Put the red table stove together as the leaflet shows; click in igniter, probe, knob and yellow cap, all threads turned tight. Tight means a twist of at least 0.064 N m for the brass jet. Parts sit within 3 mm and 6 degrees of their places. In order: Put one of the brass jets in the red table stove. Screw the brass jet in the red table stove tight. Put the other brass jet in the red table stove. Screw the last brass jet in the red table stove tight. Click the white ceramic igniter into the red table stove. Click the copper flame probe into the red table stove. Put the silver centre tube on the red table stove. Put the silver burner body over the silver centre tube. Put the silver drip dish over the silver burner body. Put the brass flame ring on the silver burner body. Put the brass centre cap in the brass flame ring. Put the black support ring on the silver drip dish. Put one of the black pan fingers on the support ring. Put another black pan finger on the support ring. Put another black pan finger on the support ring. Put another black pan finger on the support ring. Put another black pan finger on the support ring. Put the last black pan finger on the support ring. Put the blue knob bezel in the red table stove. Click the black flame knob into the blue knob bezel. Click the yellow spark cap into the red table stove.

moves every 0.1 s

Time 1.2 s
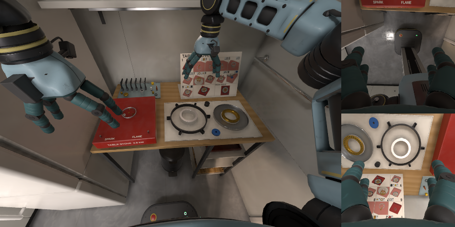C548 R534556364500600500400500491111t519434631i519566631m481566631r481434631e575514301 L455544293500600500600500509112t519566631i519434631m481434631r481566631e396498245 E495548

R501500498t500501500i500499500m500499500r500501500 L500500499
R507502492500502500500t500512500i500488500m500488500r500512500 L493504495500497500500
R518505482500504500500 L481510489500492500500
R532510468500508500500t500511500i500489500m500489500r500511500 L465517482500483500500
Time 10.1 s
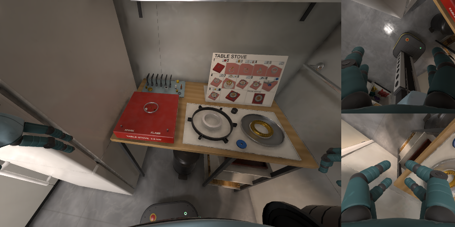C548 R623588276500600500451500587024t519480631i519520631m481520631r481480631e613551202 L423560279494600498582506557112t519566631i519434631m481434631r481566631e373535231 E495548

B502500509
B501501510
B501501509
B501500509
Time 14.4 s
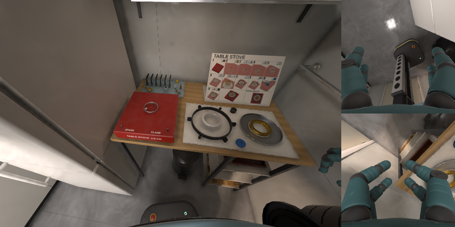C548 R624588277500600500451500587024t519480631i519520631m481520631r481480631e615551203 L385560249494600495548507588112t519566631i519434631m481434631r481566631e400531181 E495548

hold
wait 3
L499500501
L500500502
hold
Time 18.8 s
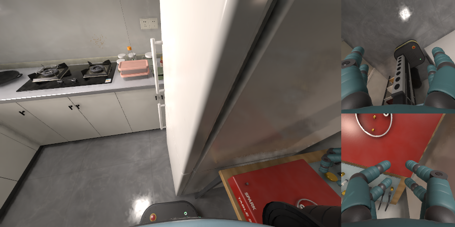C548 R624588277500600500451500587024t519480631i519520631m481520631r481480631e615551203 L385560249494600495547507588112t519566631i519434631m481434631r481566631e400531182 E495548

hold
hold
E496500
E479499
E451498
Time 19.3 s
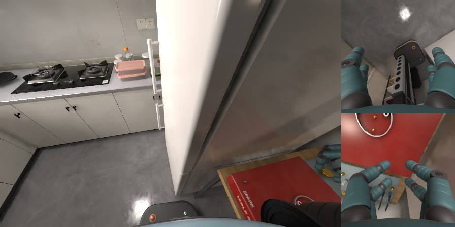C548 R622588282500600500447500585024t519480631i519520631m481520631r481480631e617551208 L384560244494600495544507590112t519566631i519434631m481434631r481566631e402531177 E492548

E418497
E387496
E362495
E347495
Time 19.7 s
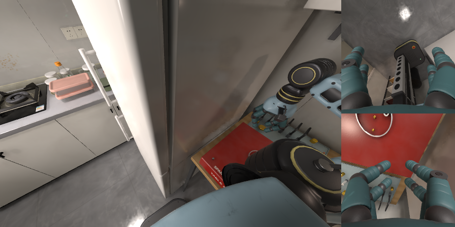C547 R587588331500600500414500552024t519480631i519520631m481520631r481480631e615551263 L392560189497600493498507600112t519566631i519434631m481434631r481566631e439531138 E465547

E342495
E348495
E364495
E390496
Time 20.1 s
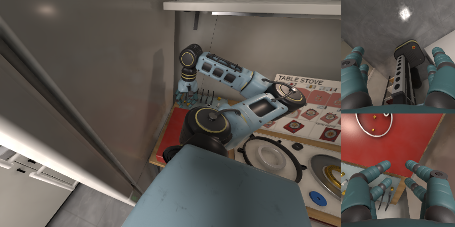C546 R512588362500600500400500491024t519480631i519520631m481520631r481480631e576551324 L439561133502600492439507579112t519566631i519434631m481434631r481566631e507531119 E429546

E423497
hold
hold
hold
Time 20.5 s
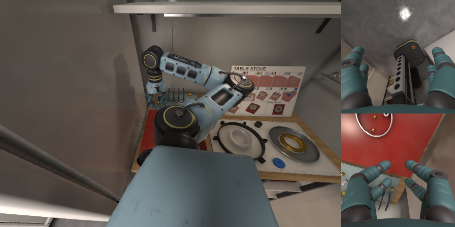C545 R486589362500600500404500471024t519480631i519520631m481520631r481480631e556552337 L460561122503600493425507565112t519566631i519434631m481434631r481566631e530532122 E417545

hold
hold
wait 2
R504503512501510500500e502489498
R508506524501521500500e503485497
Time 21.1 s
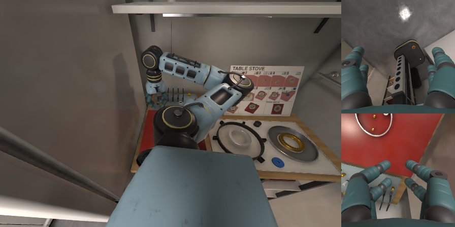C545 R486589363500600501403500475024t519480631i519520631m481520631r481480631e556551337 L461561122503600493425507565112t519566631i519434631m481434631r481566631e530532122 E417545

R511508534502533500500
R513509539503541500500
R513509540504546500500
R513509539504548499500
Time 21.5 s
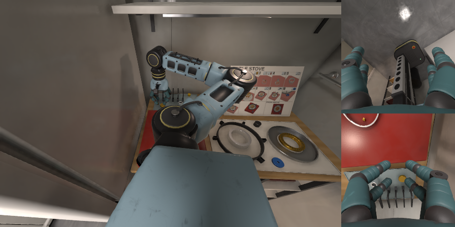C545 R490592375501600503401500517024t519480631i519520631m481520631r481480631e556547337 L461561122503600493425507565112t519566631i519434631m481434631r481566631e530532122 E417545

R512509538504548499500e495498506
R512509538504549498500e493499508
R512509540504549498500e488500512
R512510541504548498500
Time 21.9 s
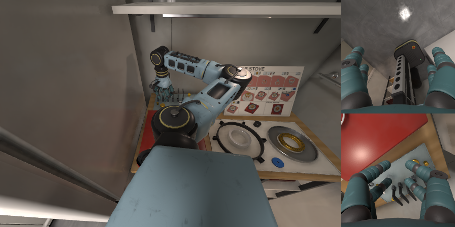C545 R494595387505600504423501564024t519480631i519520631m481520631r481480631e554546339 L461561122503600493425507565112t519566631i519434631m481434631r481566631e530532122 E417545

R512510540503543498500
R511508536503535498500
R508506525502524498500
R504503514
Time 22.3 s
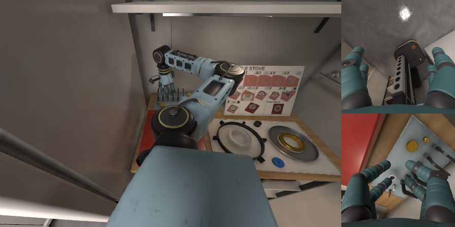C545 R498597397508600504451501587024t519480631i519520631m481520631r481480631e549545343 L461560122503600493425507565112t519566631i519434631m481434631r481566631e530531122 E417545

hold
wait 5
R499499499
hold
hold
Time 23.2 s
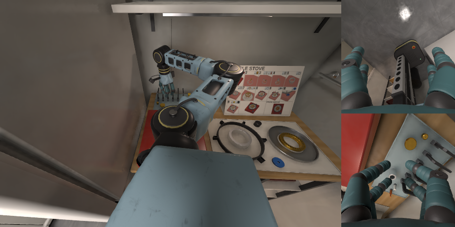C545 R498597398509600504453500588024t519480631i519520631m481520631r481480631e549545344 L461560122503600493425507565112t519566631i519434631m481434631r481566631e530531122 E417545

R493506502502516499500
R486512505503532498500
R482517507504546497500e478503517
R481518507504552496500e475504518
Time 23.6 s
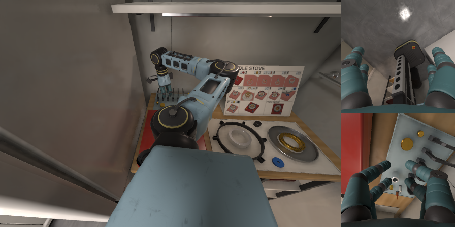C545 R495600399512599504477499597024t519480631i519520631m481520631r481480631e545545346 L461560122503600493425507565112t519566631i519434631m481434631r481566631e530531122 E417545

R482517507504554496500e475504517
R483515506503555495500e474505516
R484514506503555495500
R484514505502555495500
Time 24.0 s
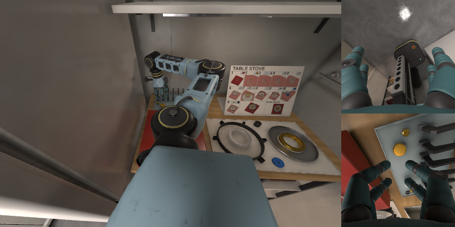C545 R491605401517599499527496596024t519480631i519520631m481520631r481480631e537547352 L461561122503600493425507565112t519566631i519434631m481434631r481566631e530532122 E417545

R484514506502555494500
R484514506501555494500
R484515507500555494500
R484516507499555495500
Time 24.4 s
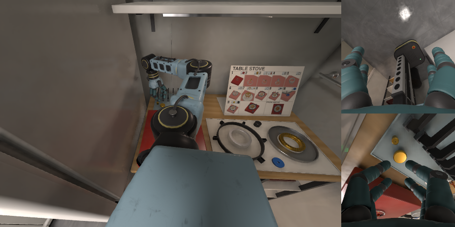C545 R485610403520597487580491559024t519480631i519520631m481520631r481480631e528547356 L461561122503600493425507565112t519566631i519434631m481434631r481566631e530532122 E417545

R483517507498554495500
R483517507498551496500
R486513505499537497500
hold
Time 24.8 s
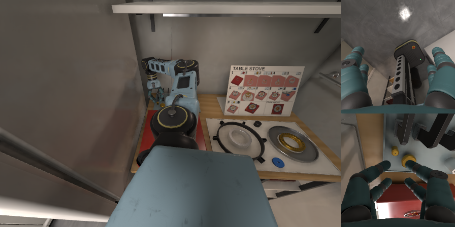C545 R481615405515596476598488514024t519480631i519520631m481520631r481480631e518549359 L461561122503600493425507565112t519566631i519434631m481434631r481566631e531532122 E417545

R496502501500509500500
R499500500500503500500
hold
hold
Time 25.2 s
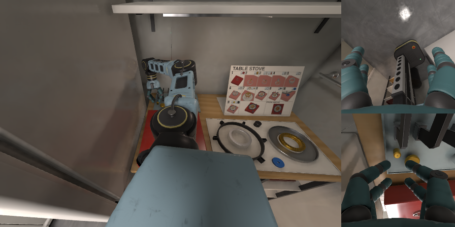C545 R479616406513596474599487501024t519480631i519520631m481520631r481480631e516549359 L461561122503600493425507565112t519566631i519434631m481434631r481566631e530532122 E417545

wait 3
R501499499
R501499498
hold
hold
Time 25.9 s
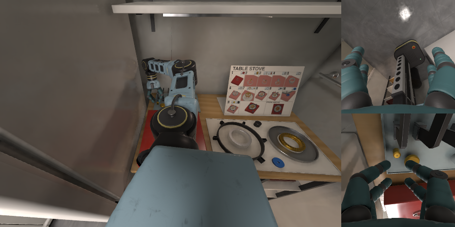C545 R479616406513596474599487502024t519480631i519520631m481520631r481480631e517549359 L461561122504600493425508565112t519566631i519434631m481434631r481566631e530532122 E417545

hold
R501508499
R502517499
R502523499
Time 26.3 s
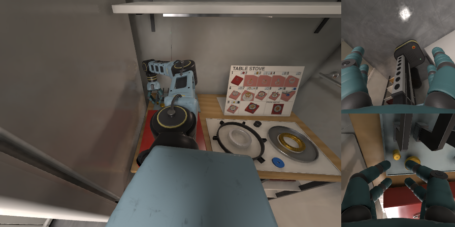C545 R480619405513596474599487502024t519480631i519520631m481520631r481480631e516549359 L461561122504600493425507565112t519566631i519434631m481434631r481566631e530532122 E417545

R502522499
R501515499
hold
R500503500
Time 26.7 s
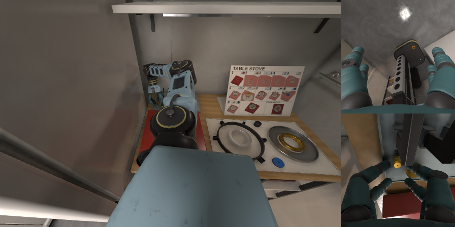C545 R480624405513596474599487502024t519480631i519520631m481520631r481480631e515550359 L461561122504600493425508565112t519566631i519434631m481434631r481566631e531532122 E417545

Rt500505500i500495500m500495500r500506500
hold
Rt500505500i500495500m500495500
R500499499t500505500i500494500m500494500r500506500
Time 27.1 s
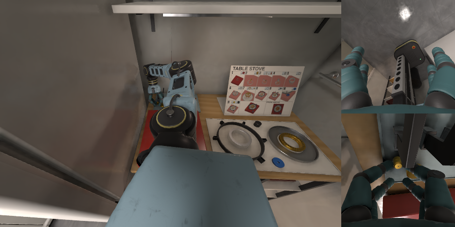C545 R480624405513596474599487502014t519485631i519516631m481516631r481485631e515550359 L461561122504600493425508565112t519566631i519434631m481434631r481566631e531532122 E417545

Rt500505500i500495500m500495500r500506500
Rt500501500i500499500m500495500
Rt500499500m500494500r500506500
Rm500495500r500506500
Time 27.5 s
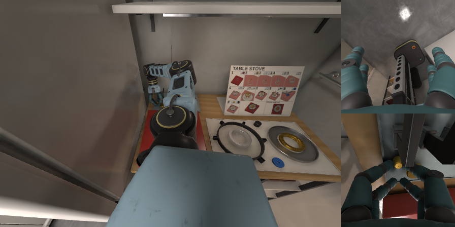C545 R480624405513596474599487502014t519485632i519515632m481510631r481491631e515550359 L461561122504600493425508565112t519566631i519434631m481434631r481566631e530532122 E417545

Rm500494500
Rt500504498i500494498m500497498r500503498
Rt500509497i500488495m500491495r500509495
Ri500487495m500490494r500510494
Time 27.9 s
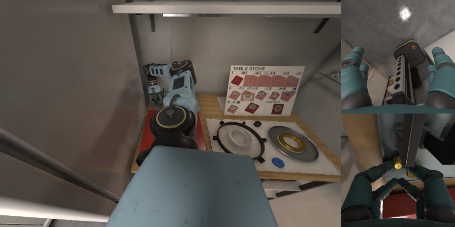C545 R480624405513596474599487502011t519487631i519514631m481507630r481494630e515550359 L461561122504600493425508565112t519566631i519434631m481434631r481566631e530532122 E417545

Rt500508497
Rt500508497
Ri500487495
Rm500490495r500510495
Rt500508497
Ri500486495r500511495
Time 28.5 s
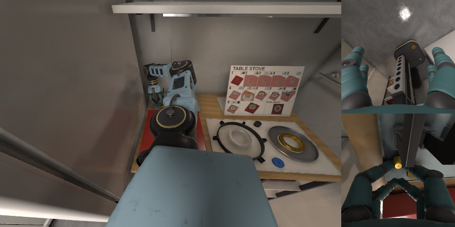C545 R480624405513596474599487502010t519487631i519514631m481506630r481495630e515550359 L461561122504600493425508565112t519566631i519434631m481434631r481566631e530532122 E417545

Rt500509497m500489495
R501497499t500509496i500485494r500512494
R505485498m500488494
R512470495t500510496
